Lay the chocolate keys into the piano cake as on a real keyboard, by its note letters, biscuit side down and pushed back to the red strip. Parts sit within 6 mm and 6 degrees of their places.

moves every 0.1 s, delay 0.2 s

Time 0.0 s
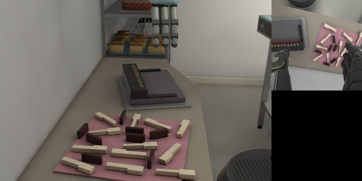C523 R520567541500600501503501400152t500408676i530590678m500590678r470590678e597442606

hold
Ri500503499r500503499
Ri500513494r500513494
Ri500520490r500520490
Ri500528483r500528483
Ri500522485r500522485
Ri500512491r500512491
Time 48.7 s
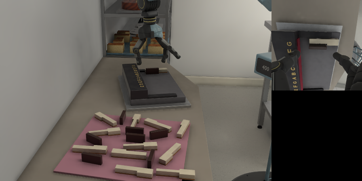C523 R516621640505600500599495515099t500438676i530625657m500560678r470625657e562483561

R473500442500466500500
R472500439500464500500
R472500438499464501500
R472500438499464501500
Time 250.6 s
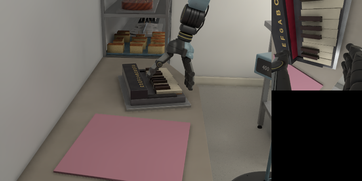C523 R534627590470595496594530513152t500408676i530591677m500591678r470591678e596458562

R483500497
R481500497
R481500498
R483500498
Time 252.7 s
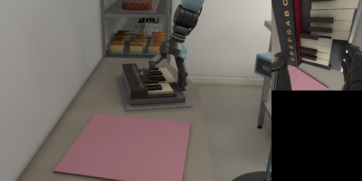C523 R528627592469595496594531513152t500407676i530590678m500591678r470591678e593459562

R496501544
R492500541
R491500533
R489499519
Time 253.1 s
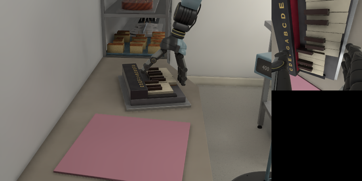C523 R527627608469595495594531513152t500407676i530591678m500591678r470591678e589462568

R488500508
R485500500
R483500498
R482500498
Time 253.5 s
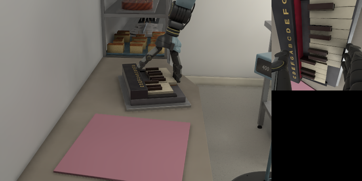C523 R522627613470595495594531513152t500407676i530591678m500591678r470591678e585465569

R484500498
R486499498
R489499498
R493500499
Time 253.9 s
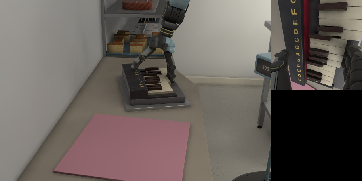C523 R516627612470595496594531513152t500407676i530591678m500591678r470591678e582467567

R495500500
hold
Ri500499500m500499500
hold
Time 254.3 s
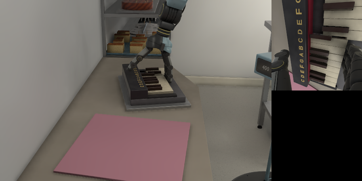C523 R513627612470595496594531513152t500407676i530592678m500592678r470592677e581467566

Ri500498500
R501500500m500498501r500498501
R509499501
R518499502i500498501
R526499505
R528500508i500500501
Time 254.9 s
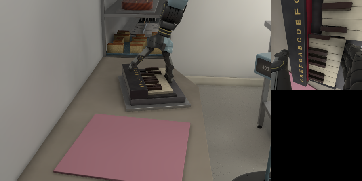C523 R517627612469595496594531513152t500407676i530590678m500590678r470590678e583466567

R520500517i500501500m500501500r500501500
R511500527
R501500538
R496500544
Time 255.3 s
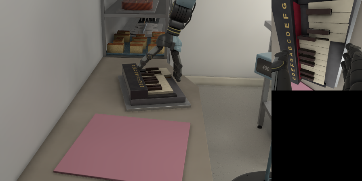C523 R525627618469595496594531513152t500407676i530591678m500591678r470591678e586464571

R493500542
R491500533
R489500519
R488500508
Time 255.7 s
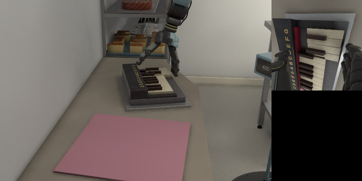C523 R523627636469595495594531513152t500407676i530591678m500591678r470591678e581469579

R486500501
R484499498
R484500497m500499500
R484500498
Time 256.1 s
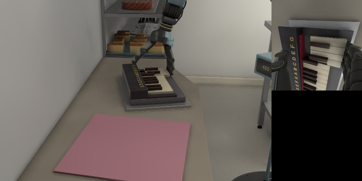C523 R518627638470595496594531513152t500407676i530591678m500591678r470591678e579471579

R487500498
R490500499
R493500499
R495500499
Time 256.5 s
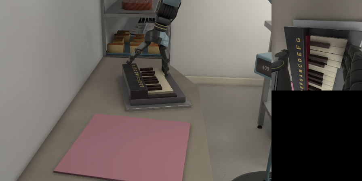C523 R511627637470595496594531513152t500407676i530591678m500591678r470591678e575474577

hold
Ri500499500r500499500
R499500500
hold
R500500500i500498501
R504499500m500498501r500498501
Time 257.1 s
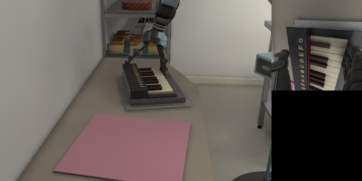C523 R510627637470595496594531513152t500407676i530592677m500592678r470592678e575474577

R508496501
R511488501500501499500
R513479500500500498500
R514468498501500496500i500501500m500501500r500501500
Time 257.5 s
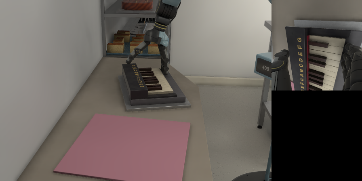C523 R512626637470595496594531513152t500407676i530590678m500590678r470590678e576473577

R514461497501500494500
R512458496501500493500
R510460495501500492500
R507468496501500493500
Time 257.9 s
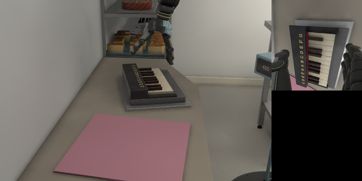C523 R519610636476597497596524513152t500407676i530591678m500591678r470591678e584465567

R503477496500500494500
R501489498500500496500
hold
hold
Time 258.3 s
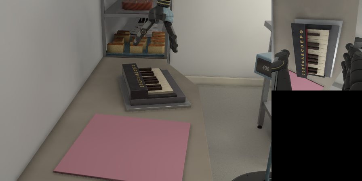C523 R521600635484599498598516513152t500407676i530591678m500591678r470591678e587463562

hold
hold
hold
hold
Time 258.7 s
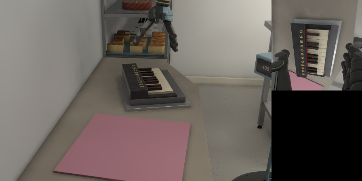C523 R521600635485599498598516513152t500407676i530591678m500591678r470591678e587463561

hold
hold
hold
hold
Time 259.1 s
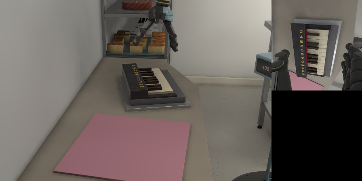C523 R521600635485599498598516513152t500407676i530591678m500591678r470591678e587463561

done
